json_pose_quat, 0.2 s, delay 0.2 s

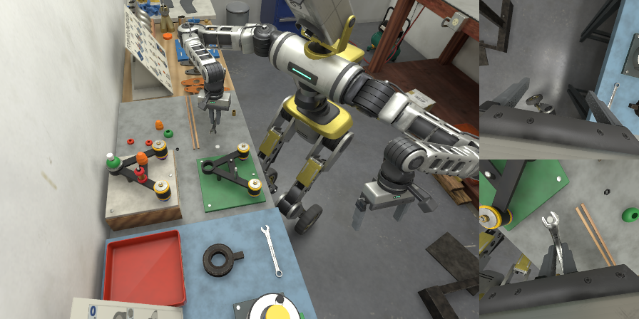R 314 -203 115, 0 0 -100, 61 -79 0, 12. L 303 434 208, 13 22 -97, 87 -50 0, 110. Base. Camera 793 411 836, -45 -44 -78, -73 68 3
{"right": {"position": [0.314, -0.203, 0.115], "rotation": [0.001, -0.946, -0.324, -0.002], "gripper": 0.012}, "left": {"position": [0.303, 0.434, 0.208], "rotation": [0.065, -0.859, -0.496, -0.112], "gripper": 0.110}, "base": [0.000, 0.000, 0.000]}

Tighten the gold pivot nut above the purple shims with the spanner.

{"right": {"position": [0.299, -0.163, 0.118], "rotation": [0.002, -0.885, -0.465, -0.003], "gripper": 0.000}}
